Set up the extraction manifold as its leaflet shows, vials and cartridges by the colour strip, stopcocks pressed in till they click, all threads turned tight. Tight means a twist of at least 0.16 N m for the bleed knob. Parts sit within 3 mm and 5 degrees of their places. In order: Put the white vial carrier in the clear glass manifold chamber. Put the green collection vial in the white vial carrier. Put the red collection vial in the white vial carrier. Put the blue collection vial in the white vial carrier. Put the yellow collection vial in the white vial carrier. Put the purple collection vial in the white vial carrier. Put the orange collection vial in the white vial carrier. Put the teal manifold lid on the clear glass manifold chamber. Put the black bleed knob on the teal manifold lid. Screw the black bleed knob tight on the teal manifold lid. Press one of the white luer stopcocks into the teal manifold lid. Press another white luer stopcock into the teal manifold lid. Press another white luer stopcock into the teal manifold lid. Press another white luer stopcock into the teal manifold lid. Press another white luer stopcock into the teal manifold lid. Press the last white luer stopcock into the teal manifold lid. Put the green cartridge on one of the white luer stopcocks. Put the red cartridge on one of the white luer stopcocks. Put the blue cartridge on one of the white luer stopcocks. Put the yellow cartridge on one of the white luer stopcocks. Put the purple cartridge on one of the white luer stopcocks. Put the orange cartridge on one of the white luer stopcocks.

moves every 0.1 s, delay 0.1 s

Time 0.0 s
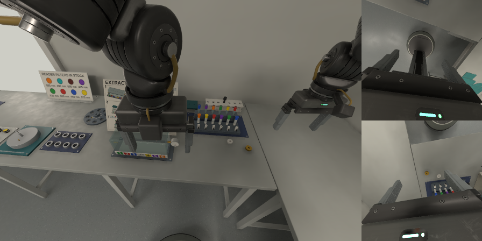C544 R593586327500600500400500502110e625496276 L488568295500600500600500498110e426488303 E501544

hold
B500500503
B500500511
B500500523
B500500535
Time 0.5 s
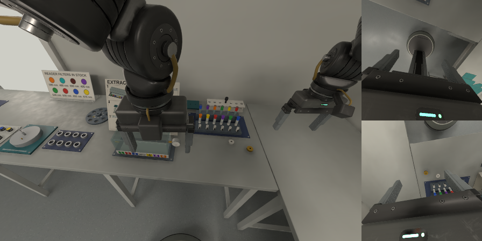C544 R593586327500600500400500502110e625496275 L488568295500600500600500498110e426488303 E501544

R497499501 L498500500 B500500545
L497500500 B500500553
B500500562
R499500500 B500500569
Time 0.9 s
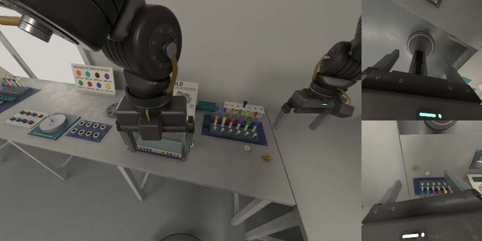C544 R593586327500600500400500502110e626496273 L488568295500600500600500498110e427488304 E501544

B500500575
B500500578
B500500580
B500500580
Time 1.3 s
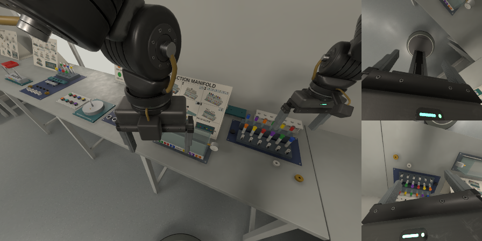C544 R593586327500600500400500502110e626496272 L488568295500600500600500498110e428488305 E501544

B500500578
B500500576
B500500572
B500500565
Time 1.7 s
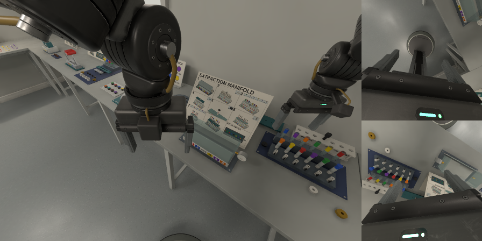C544 R593586327500600500400500502110e626496273 L488568295500600500600500498110e428488305 E501544

B500500557
B500500549
B500500540
R501500499 B500500529
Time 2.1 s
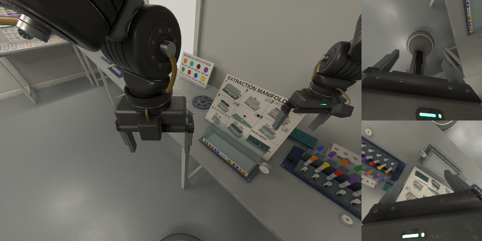C544 R593586327500600500400500502110e625496276 L488568295500600500600500498110e426488303 E501544

B500500518
R502500499 L502500500 B501500506
R502500499 B507500492
B517500478
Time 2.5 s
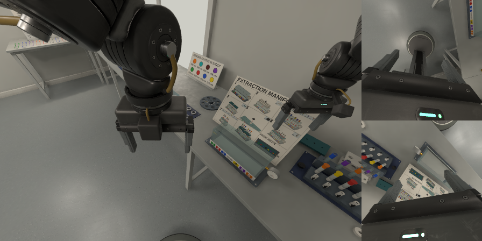C544 R593586327500600500400500502110e625496276 L488568295500600500600500498110e426488303 E501544

R502501501 B529499463
B539498450
B547497440
R502502502 B555497433
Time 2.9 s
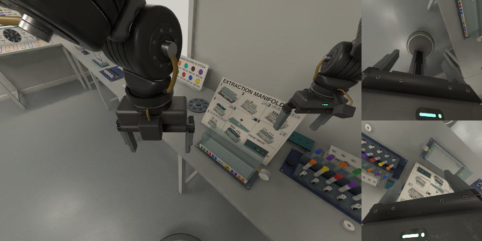C544 R594586327500600500400500502110e624496276 L488568295500600500600500498110e424488299 E501544

B558496429
L502500500 B559496426
R501500499 B559496427
B556496432
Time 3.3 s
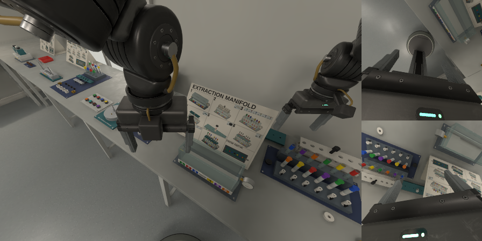C544 R594586326500600500400500502110e624496275 L489568295500600500600500498110e424488297 E501544

B550497438
B543497446
B534498459
R499498497 B523499472
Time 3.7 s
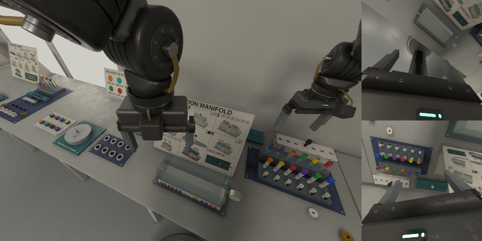C545 R594586326500600500400500502110e624496275 L489568294500600500600500498110e424488299 E501544

B512499487
R497498498 L497499497
hold
hold
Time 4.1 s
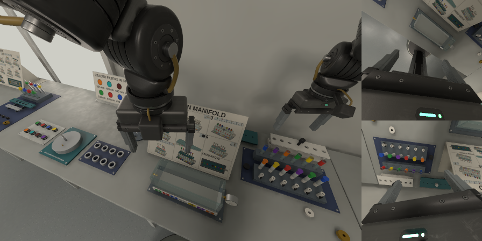C544 R593586326500600500400500502110e625496275 L488568295500600500600500498110e426488303 E501544

R500500500
hold
hold
hold
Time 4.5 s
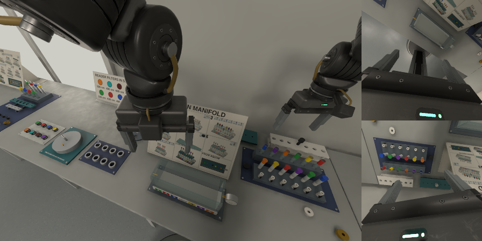C544 R593586327500600500400500502110e625496276 L488568295500600500600500498110e425488303 E501544

hold
hold
hold
B500500500
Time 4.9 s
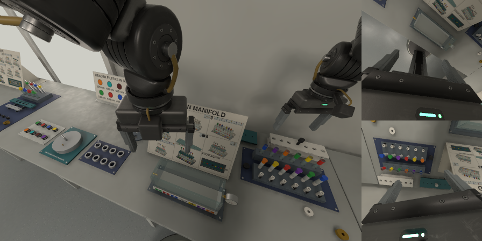C544 R593586327500600500400500502110e625496276 L488568295500600500600500498110e426488303 E501544

E488504
E463513
E435523
E419528
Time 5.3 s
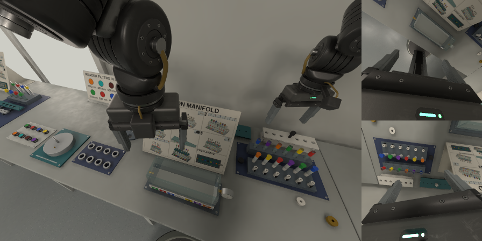C546 R585585334500600500400500494110e621495286 L483567294500600500600500506110e420488297 E496546

E425526
E451517
hold
hold
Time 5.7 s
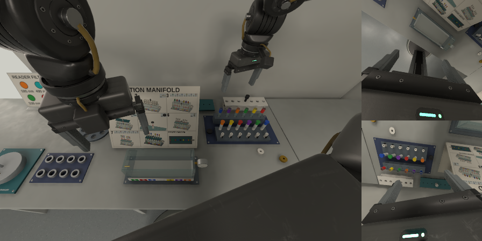C552 R552583355500600500406500466110e600493319 L465565288500600500594500534110e404486273 E480552

hold
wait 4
R501499500
R503498500
R507497501501501500500
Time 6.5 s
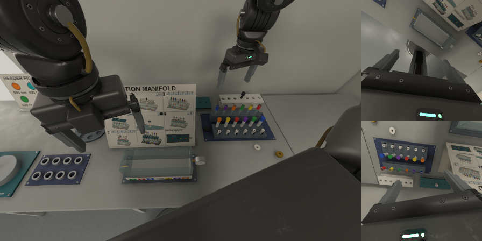C552 R550583356500600500407500465110e598493321 L464565287500600500593500536110e403486271 E479552

R511496502502502500500
R515494503502502500500e510497490
R518493503502502500500e511496488
R521492502502503501500e514496486
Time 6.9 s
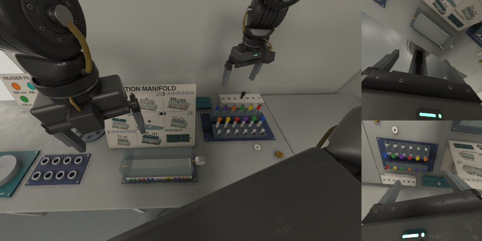C552 R554581357500600502406501467110e601492319 L464565287500600500593500536110e403485271 E479552

R524491502503503501500e518498484
R527490502503504501500e520498482
R531491501503504501500e521500480
R533491499503504501500e523501478
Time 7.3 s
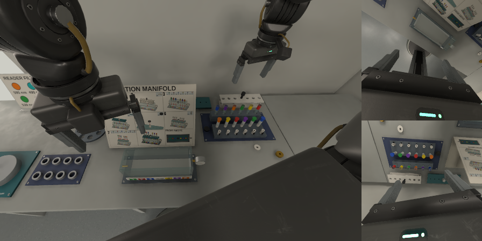C552 R564578358499600506404500471110e608492313 L464565287500600500593500536110e403486271 E479552

R534493497503504502500e525503476
R534494496502504503500e526505476
R535496494502504503500e527508474
R534499492502504503500e527511474
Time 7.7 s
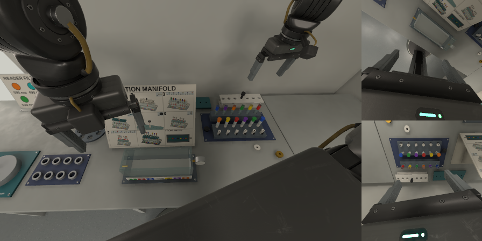C552 R578575357495599509403498476110e618493303 L464565287500600500593500536110e403486271 E479552

R533502491502503504500e528515474
R531505490501502505500e529518475
R529508488501502506500e528522475
R525512487501501507500e527525477
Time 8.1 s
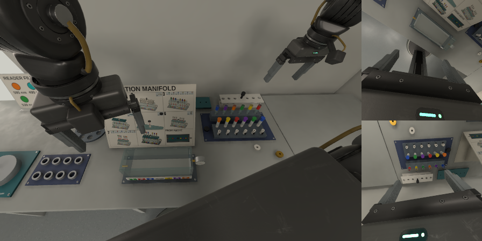C552 R591576353489599512402492480110e629499293 L464565287500600500593500536110e403486271 E479552

R521515487500499507500
R516518488500498508500
R510521488500497508500
R504524489500495509500e519538490
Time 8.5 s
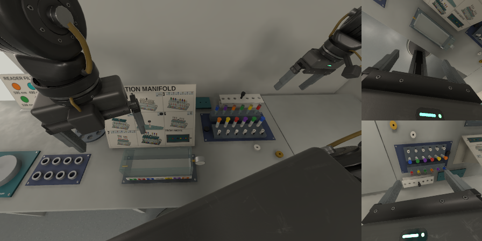C552 R598583348478597512404481479110e639510285 L464565287500600500593500536110e403486271 E479552

R498525490500493509500e516540495
R492525492500492509500e514541499
R487524494500490508500e510540505
R482524496500489508500e507538509
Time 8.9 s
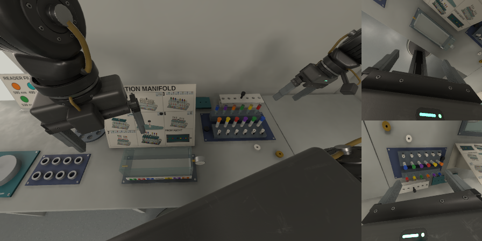C552 R597592345465593510410470470110e646525281 L464565287500600500593500536110e403486271 E479552

R478522497500487507500e504536513
R474519499501486507500e501533516
R471517500502484506500e498531520
R469514501503483505500e496527523
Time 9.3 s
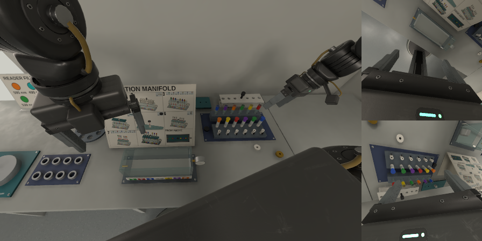C552 R588601344455589504420461454110e648539286 L464565287500600500593500536110e403486271 E479552

R469511501503482504500e493523527
R468508503503482503500
R468507504504481502500
R469506506504481501500e485510532
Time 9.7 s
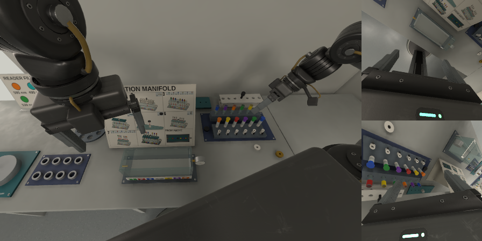C552 R576605345451587495436460434110e645549296 L464565287500600500593500536110e403486271 E479552

R471505509504480501500e481503534 Le500500501
R473504512504480499500e478497536
R475503514505480498500e476491535
R478503517505481496500e473484535
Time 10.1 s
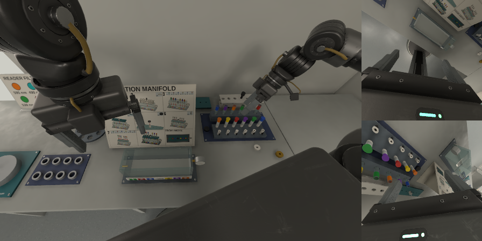C552 R566607348452587488454463419110e638551309 L464565287500600500593500536110e403486271 E479552

R483503520504483495500e471482534
R488504524504484494500e471479532
R492504526504486493500e470477529
R497503529505487492500e471476525
